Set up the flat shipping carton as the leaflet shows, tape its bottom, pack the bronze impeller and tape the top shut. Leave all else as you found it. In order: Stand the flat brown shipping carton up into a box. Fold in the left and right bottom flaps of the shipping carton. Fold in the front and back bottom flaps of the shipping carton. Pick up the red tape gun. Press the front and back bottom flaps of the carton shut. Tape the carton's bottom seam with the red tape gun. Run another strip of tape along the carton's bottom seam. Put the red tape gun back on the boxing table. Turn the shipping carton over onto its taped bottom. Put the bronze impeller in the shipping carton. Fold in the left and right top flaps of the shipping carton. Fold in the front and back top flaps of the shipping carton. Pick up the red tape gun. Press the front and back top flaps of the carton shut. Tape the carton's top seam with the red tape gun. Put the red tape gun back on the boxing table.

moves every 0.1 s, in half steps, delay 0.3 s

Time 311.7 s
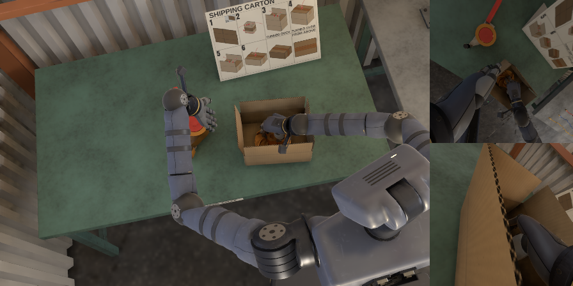C567 R510902419500600500415500553029t515524624i525568626m506568625r490542556l478541551e602822387 L475832417592538510539409486030t555396574i527356597m504347602r482357600l460377585e446816331

R500500500
hold
Lr500497497
hold
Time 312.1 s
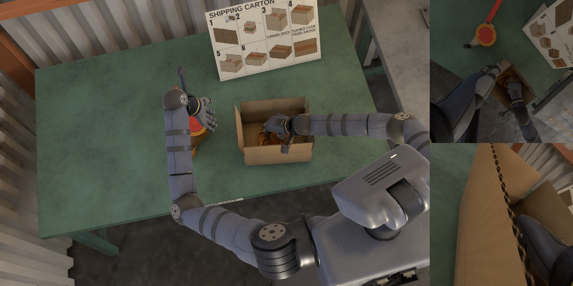C567 R512904419500600500416500554029t515524624i525568626m506568625r490542556l478541551e603823387 L475832416592538510539409486030t555396574i527356597m504347602r482357600l460377585e446816331

hold
R501496498 Lr500499498
R501498498 Lr500500499
Lr500501500
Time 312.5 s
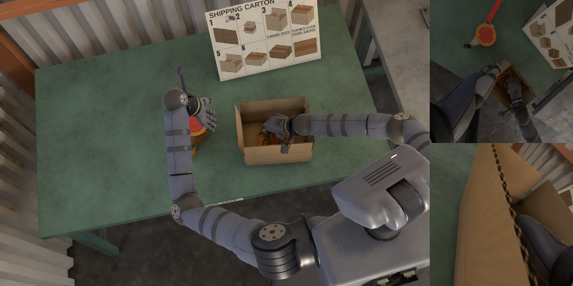C567 R511904419500600500416500554029t515524624i525568626m506568625r490542556l478541551e603823387 L475832416592538510539409486030t555396574i527356597m504347602r482355598l460377585e446816331

R501500498t504528491r500501499l500501500
hold
hold
R500492500
hold
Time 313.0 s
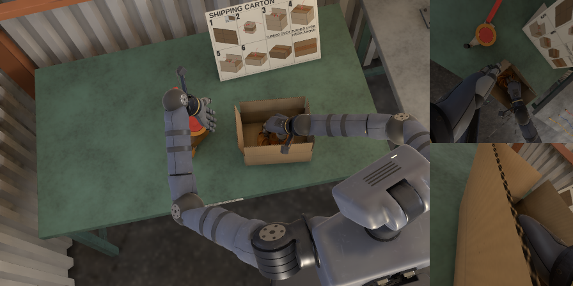C567 R511904419500600500416500554029t515524624i525568626m506568625r490543556l478542551e603824386 L475832416592538510539409486030t555396574i527356597m504347602r482356597l460377585e446816331

hold
hold
R501492498
hold
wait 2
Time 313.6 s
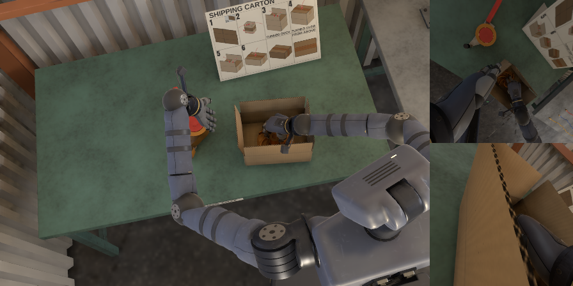C567 R511904419500600500416500554029t516524624i525568626m506568625r490543556l478542551e603823387 L475832416592538510539409486030t555396574i527356597m504347602r482356597l460377585e446816331

R501492498
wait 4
R500500497t502516496i498491497m500493497
R498504499t500501500i500499500m500499500
R501506498t500499500i500502500m500502500
R501506498t500498500i500503500m500503500
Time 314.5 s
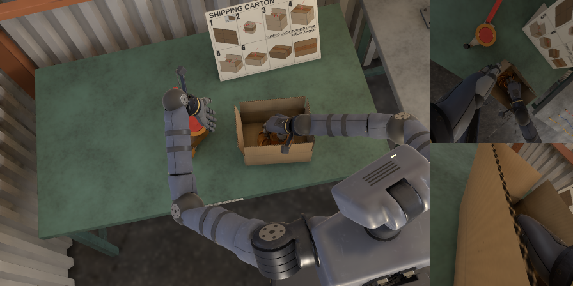C567 R512904419500600500416500554029t516524624i525568626m506568625r490543556l478542551e603824387 L475832416592538510539409486030t555396574i527356597m504347602r482356597l460377585e446816331

Rt500498500i500504500m500504500
Rt500494500i500507500m500507500r500499502l500499501
Rt500488500i500512500m500512500r500499504l500499502
Rt499491500i499510500r500498507l501498505
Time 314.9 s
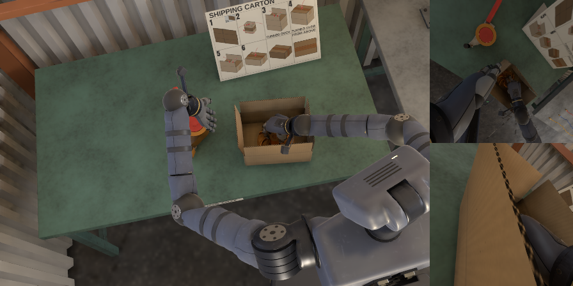C567 R511905419500600500416500554034t516521625i525570626m506570625r490543556l478542551e603824386 L475832416592538510539409485030t555396574i527356597m504347602r482356597l460377585e446816331

Rl501499503
Rr500500503l501499505
Rm500501500r500500502l501499504
Rr500500502 L500500500
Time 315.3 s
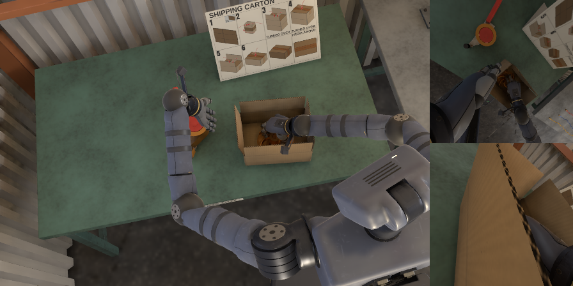C567 R511905419500600500416500554054t516511625i524581626m506581625r490541560l478541553e603824386 L475832416592538510539409486030t555396574i527356597m504347602r482356597l460377585e446816330

Rt500501500r500499503
Rr500500502l500500501
hold
hold
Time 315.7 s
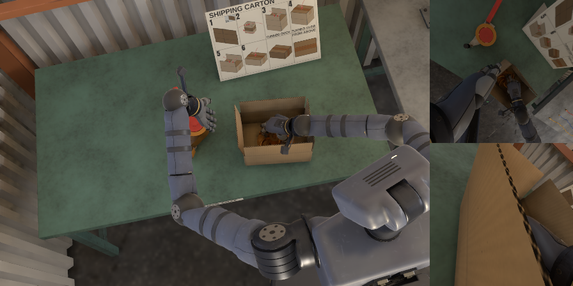C567 R512905419500600500416500554058t515510625i524583626m506583625r490541564l479539559e603824386 L475832416592538510539409486030t555396574i527356597m504347602r482356597l460377585e446816330

R500490500
R500478500
R500458500
R500440500
R500422500
R500414500e520462529
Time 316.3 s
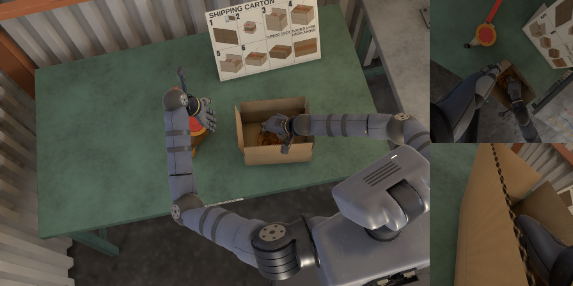C567 R512903419500600500416500554057t515511625i524583626m506583625r490540566l478539559e604823387 L475832416592538510539409486030t555396574i527356597m504347602r482356597l460377585e446816330

R500410500e517458530
R500410500498500499500e515458526
R500408500e512460523
R498410499e511460522
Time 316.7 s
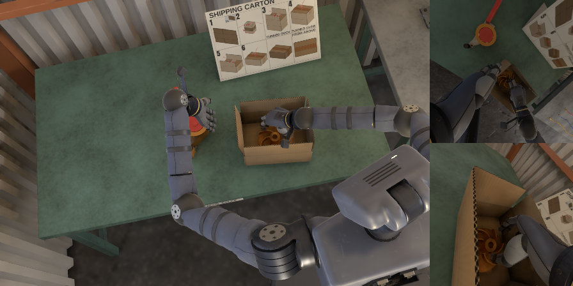C567 R512888419500600501416499554057t515511625i524583626m506583625r490540566l478539559e608818392 L475832416592538510539409486030t555396574i527356597m504347602r482356597l460377585e446816330

R503420500497504500500e509464518
R504432501493510502500e510470513
R507448501487516503500
R512464502483522504500
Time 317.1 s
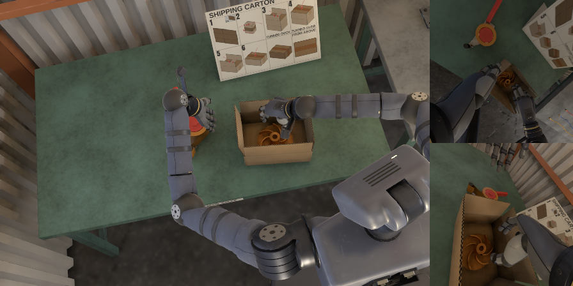C567 R511868419500600500416500554057t515511625i524583626m506583625r490540566l478539559e612809397 L475832416592538510539409486030t555396574i527356597m504347602r482356597l460377585e446816330

R516476503482528506500
R516484503479530506500
R516486503478530508500
R517488501478530508500
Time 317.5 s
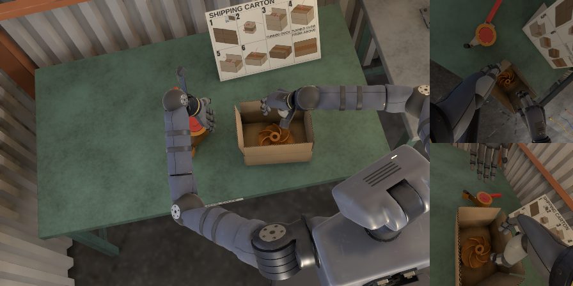C567 R513856419497600492422502563057t515511625i524583626m506583625r490541566l478539559e614805399 L475832416592538510539409486030t555396574i527356597m504347602r482356597l460377585e446816330

R517488501479532506500
R517488501479532506500
R517488501478530508500
R517488501478530508500
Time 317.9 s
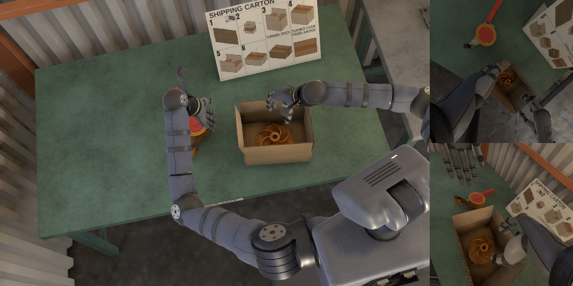C567 R516853419488597479438509578057t515511625i524583626m506583625r490540566l478539559e618806398 L475832416592538510539409486030t555396574i527356597m504347602r482356597l460377585e446816330

R517486501479530506500e516500500
R517486501479530506500
R517486501476532507500
R517488501478532508500
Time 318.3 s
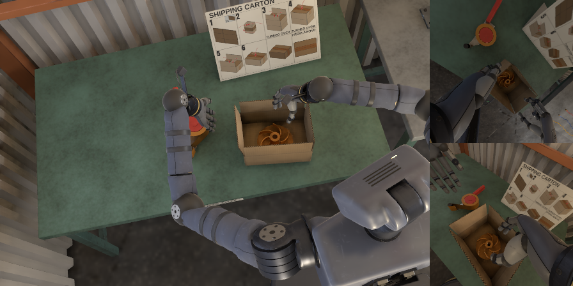C567 R519850419476592468457520588057t515511625i524583626m506583625r490540566l478539559e621808397 L475832416592538510539409486030t555396574i527356597m504347602r482356597l460377585e446816330

R518488500479530506500
R518488500479530506500
R516488500478530508500
R517488498478530508500
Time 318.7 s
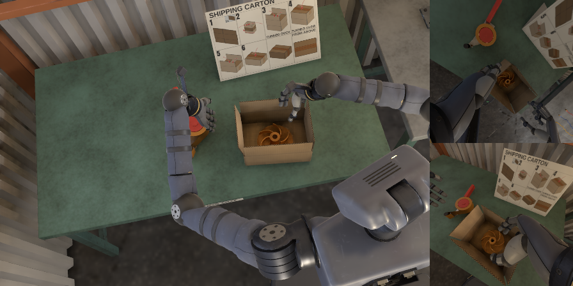C567 R522847419463584461477532592057t515511625i524583626m506583625r490540566l478539559e625809396 L475832416592538510539409486030t555396574i527356597m504347602r482356597l460377585e446816331

R518488500479530506500
R518488500479530506500
R517490498476532507500
R517488498478532508500
